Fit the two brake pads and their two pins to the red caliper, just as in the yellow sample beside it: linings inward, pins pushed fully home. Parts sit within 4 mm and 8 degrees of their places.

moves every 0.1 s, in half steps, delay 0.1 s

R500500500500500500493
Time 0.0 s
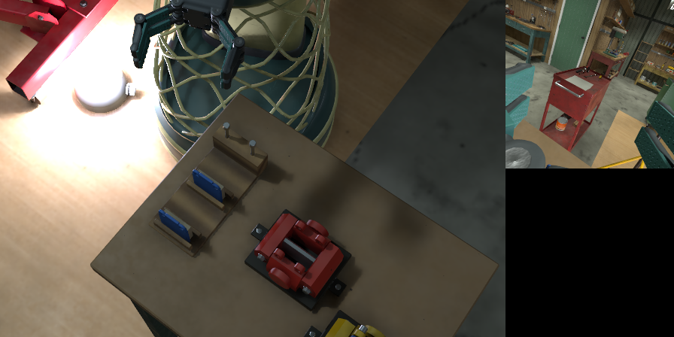C566 R478715381477507403403494523112e393644457

R500508494508498503500
R502520487521494508478
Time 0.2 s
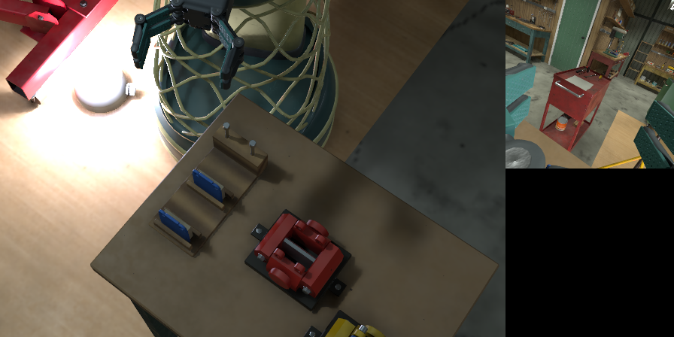C566 R478715381477508403403494522106e393644457

R501534475539488513500
R500550465554484518474
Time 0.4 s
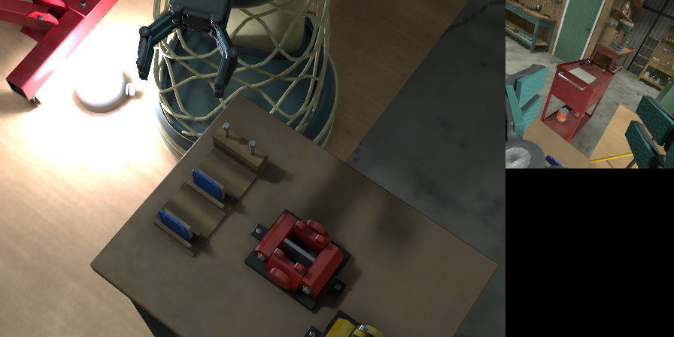C566 R478718379479517404403487519088e391645457

R500558462564480523500
R503562459570478523468
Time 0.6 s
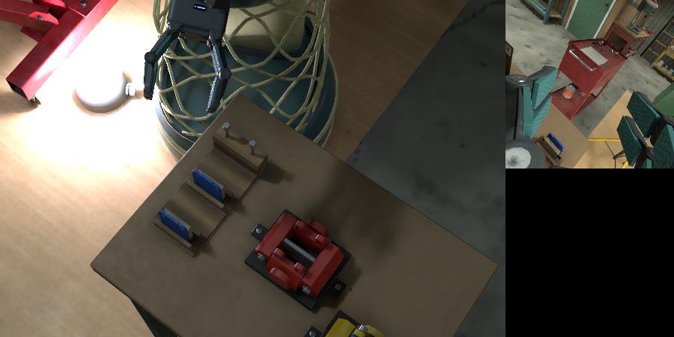C566 R478724374483537409403477509069e387647457

R503562459570480523500
R503564459570480523473e497540449
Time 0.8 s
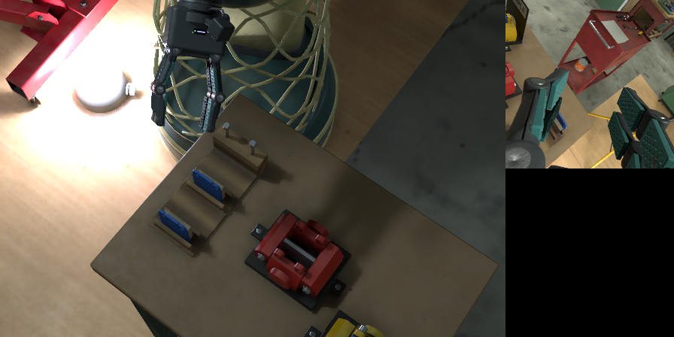C566 R478731370485558420406468494047e384649456

R503564459568480522500e505550431
R501566459568480522500e518556422
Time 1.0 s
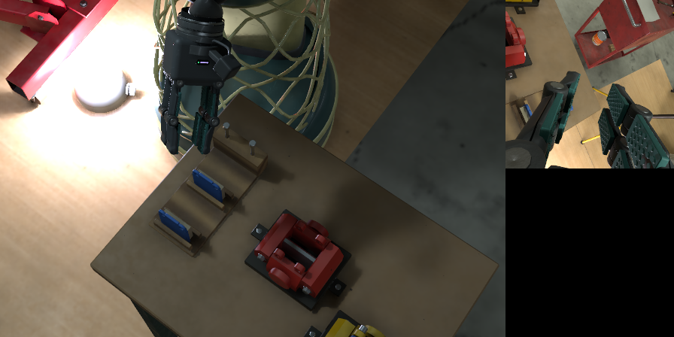C566 R479738366485576436410463478030e384653450

R500568462570478523500e535562414
R503568462567478523500e550568409
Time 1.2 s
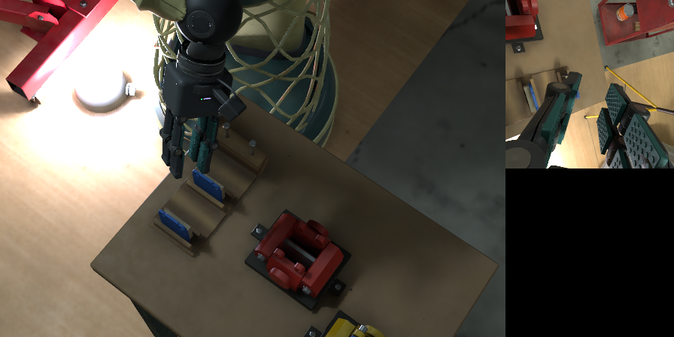C566 R478743362483586452414463465030e386659442

R502570460568480525500
R500572462568480525500
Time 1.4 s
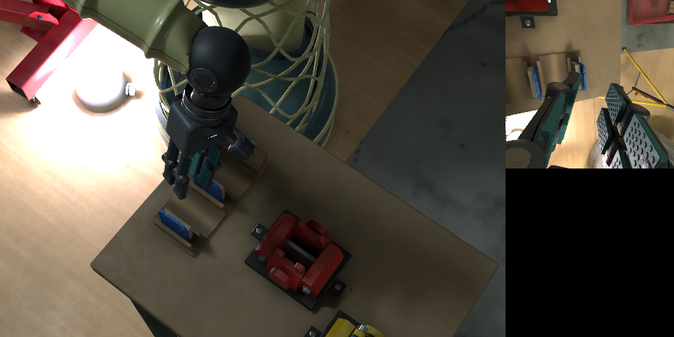C566 R479753357477595479422469445030e391666432

R502570463565480524500
R502568463564480523500
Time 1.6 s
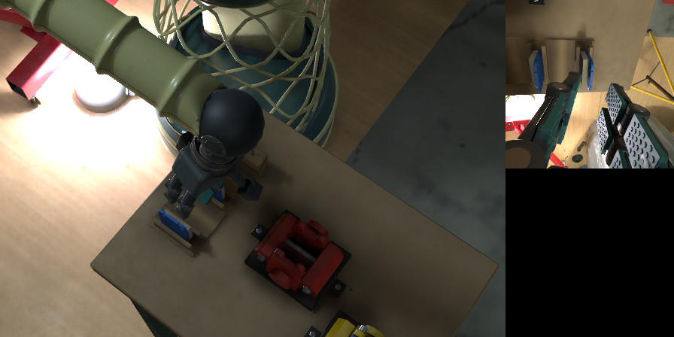C566 R478760352469595502429478433030e399675421

R502558469557482521500e595576435
R500544476540486518500e587544462
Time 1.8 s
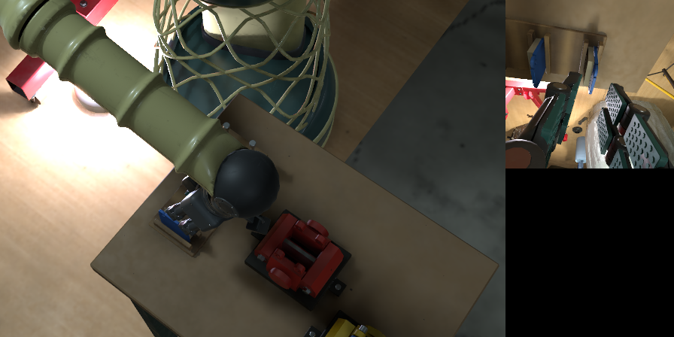C566 R479768348461589523436491424030e410685412

R499524487524492511500e567516482
R499510493512496508500e544500495
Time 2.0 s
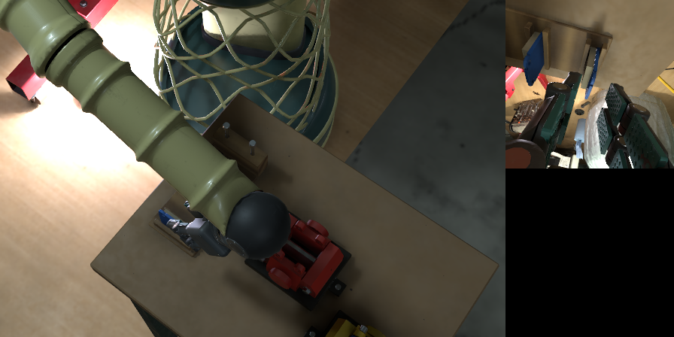C566 R479772346455583533440499420030e419691407

R499504496e524494500
hold
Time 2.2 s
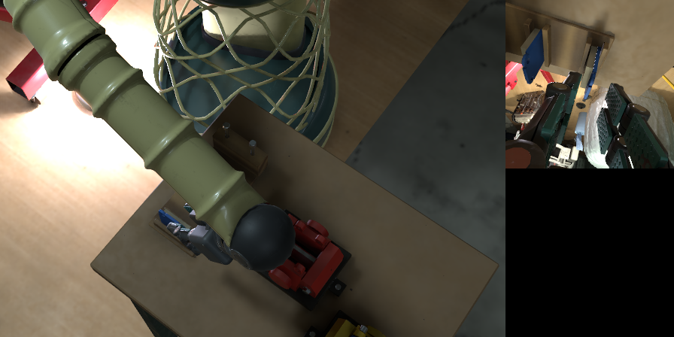C566 R479773346453581535440500420030e424691407

hold
R499498501500498500500
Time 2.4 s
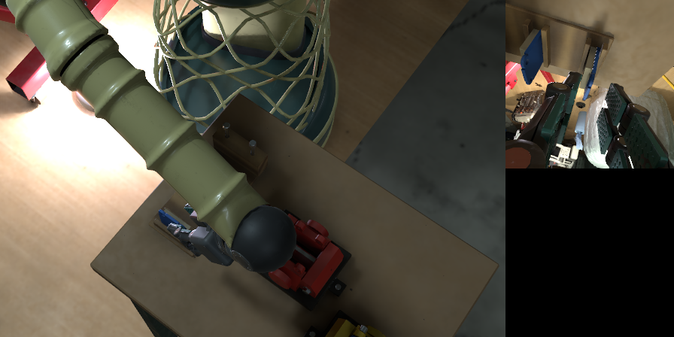C566 R479773345453581535440500420030e425691407

R500500500
R499502501500500500496
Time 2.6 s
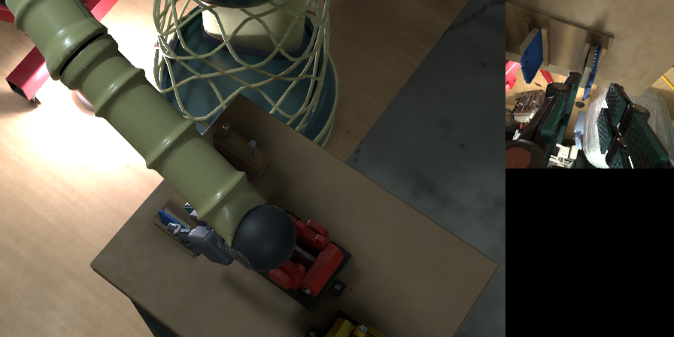C566 R479773345453581535441500419030e425691407

R487508509e498482510
R472516520500500500492e492468518
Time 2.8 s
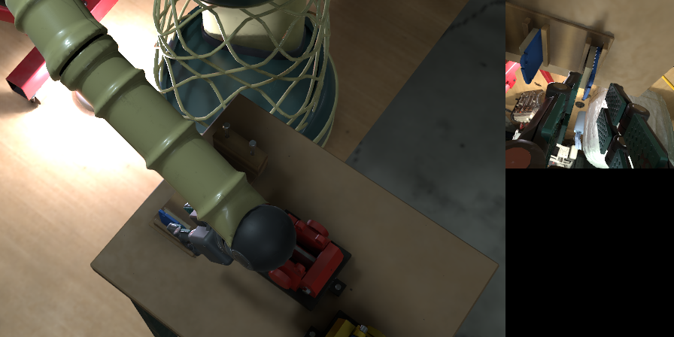C566 R478774346453581535441500419026e425691407

R462520529499500499500e472472517
R459524532500500497500e457484515
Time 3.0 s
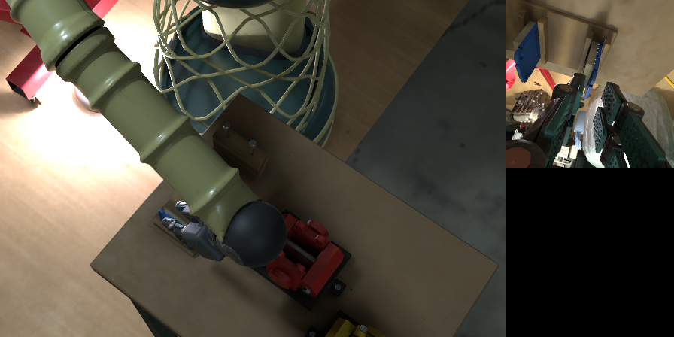C566 R475775348452581535441500419022e424687409

R465522524
R481514515
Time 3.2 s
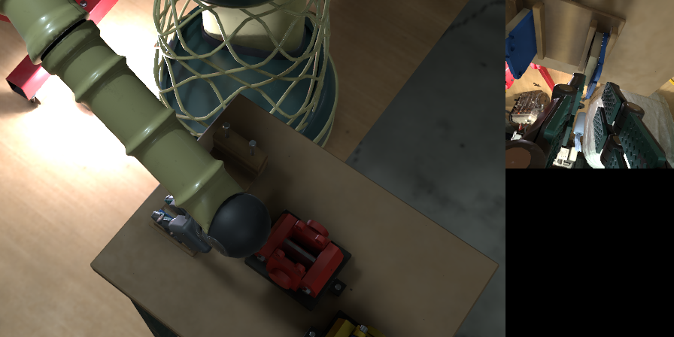C566 R470779352453581535441501419022e420685410

R493506507
R496504504
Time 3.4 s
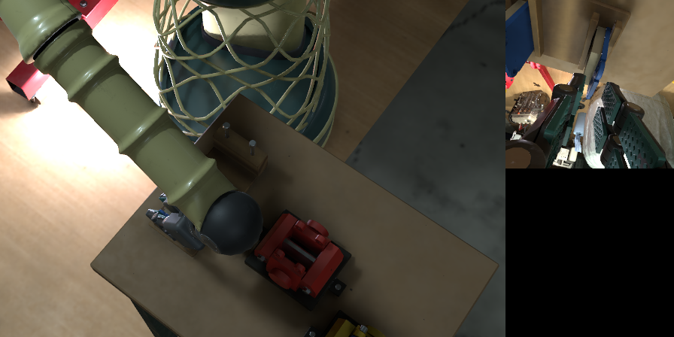C566 R468780353453581535441501419022e417685411

hold
hold
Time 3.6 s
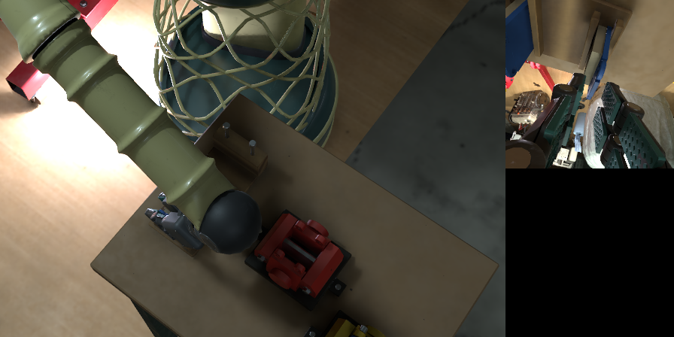C566 R468780353453581535441501419022e417685411

R501498501500500500478
hold
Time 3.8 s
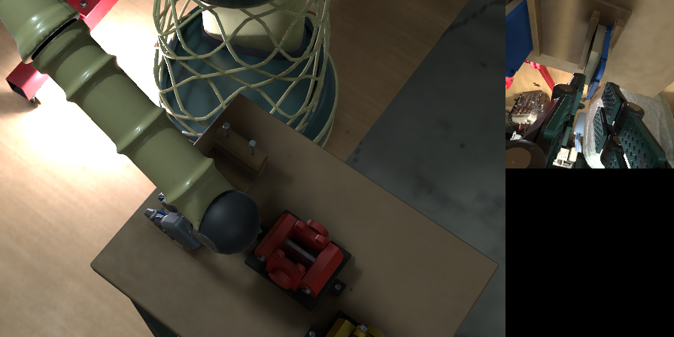C566 R468780353453581535441501419022e417685411

R500500500
hold
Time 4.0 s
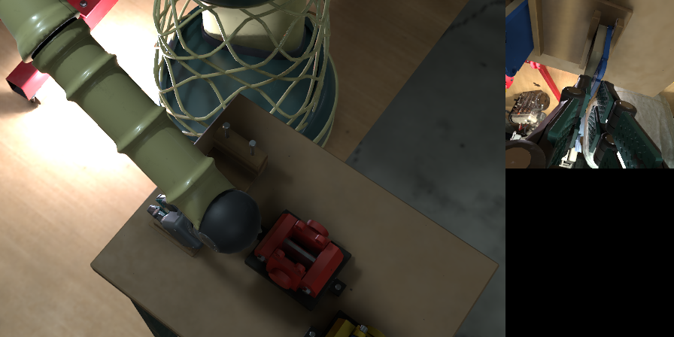C566 R468780354453581535441501419004e416685411

hold
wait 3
R500480500
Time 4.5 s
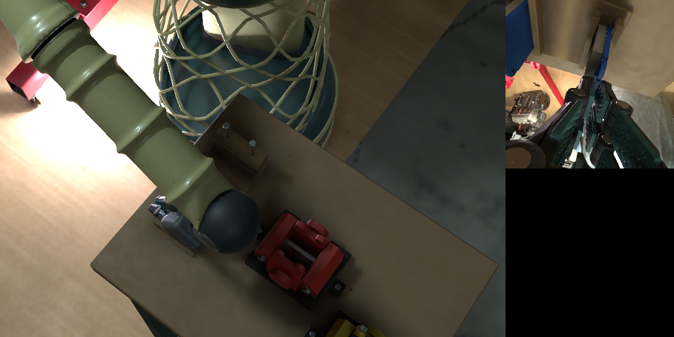C566 R468780353454581535441501419004e416685411

R503460500500496500500
R510450499499480499500
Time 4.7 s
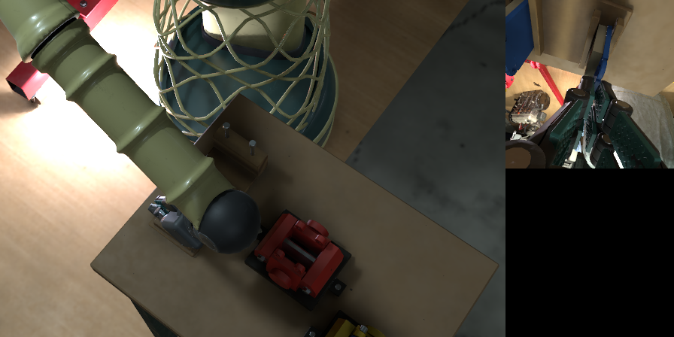C566 R468779353453581535441501419004e416685411

R517454501500462500500
R525468501499446501500
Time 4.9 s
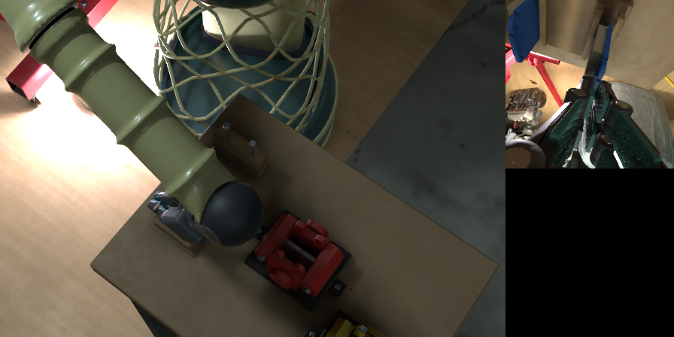C566 R468773353452582531447501415004e417682413

R534478499499434501500
R537484499500428500500
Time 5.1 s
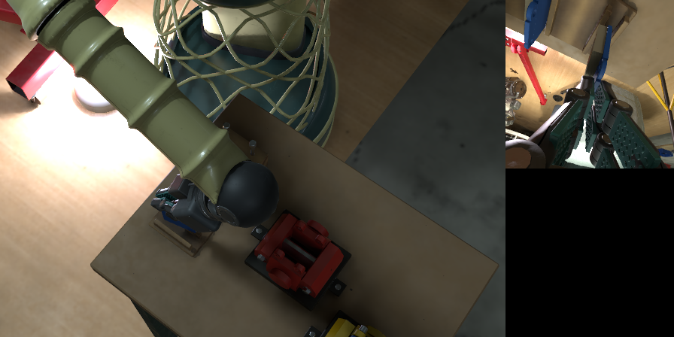C566 R471770353446582521465501406004e418678415

R537484499500426500500
R535484500500426500500
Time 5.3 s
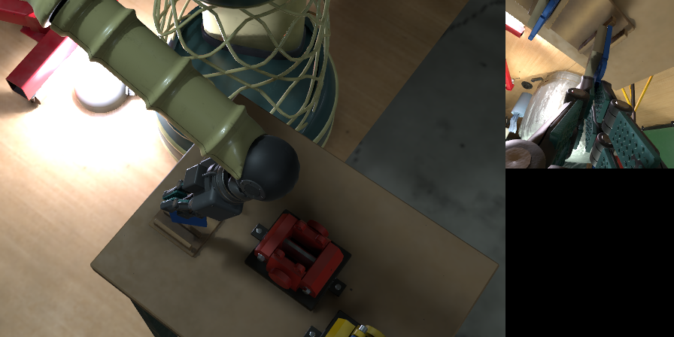C566 R474768353443581509485500401004e419675416

R535484500500426500500
R535486500500428500500
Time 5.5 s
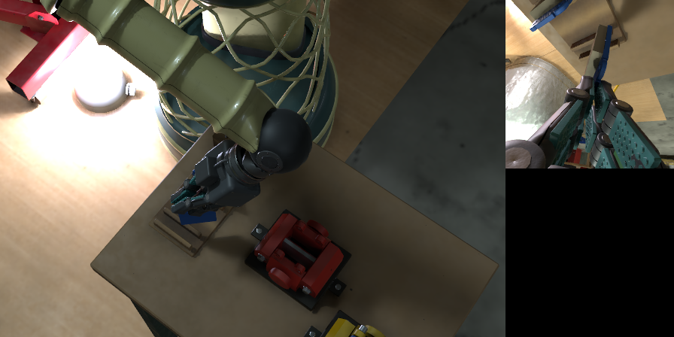C566 R478767353442581493513500401004e418673418

R535488500500428500500
R538488500501426499500
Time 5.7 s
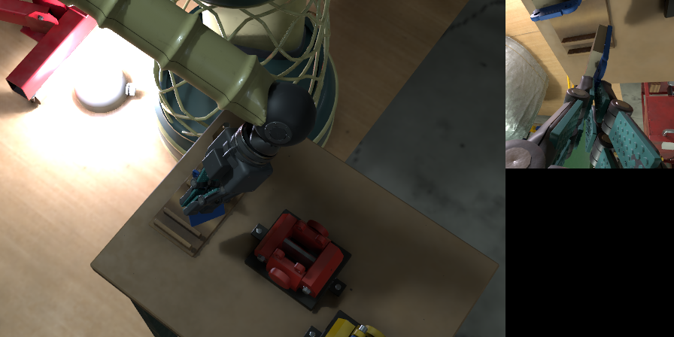C566 R483765353448581473546500411004e416671421

R537486499501426499500
R538488500500426500500
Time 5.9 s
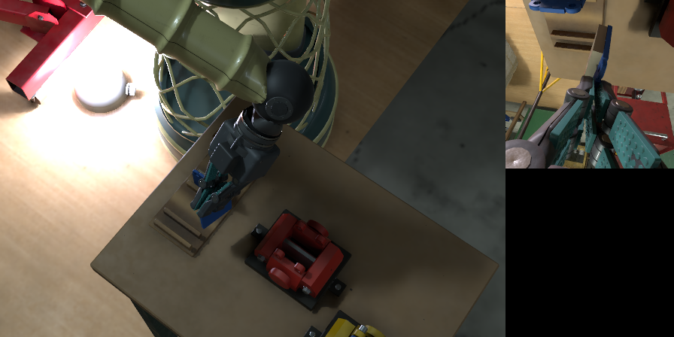C566 R486764353455581463564500423004e412669422

R537490502499426499500
R537490502500426497500
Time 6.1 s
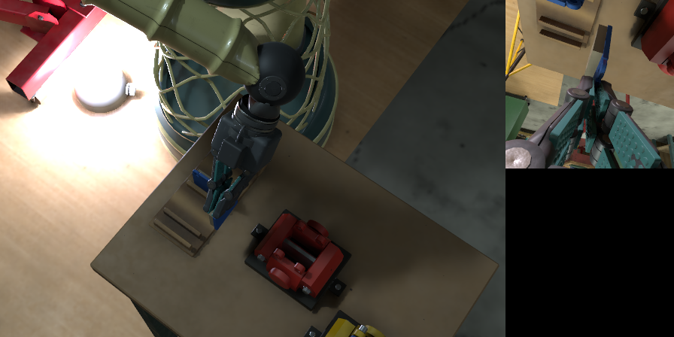C566 R491763353470581449587501450004e406669424

R535492500501426499500
R537492502500428500500
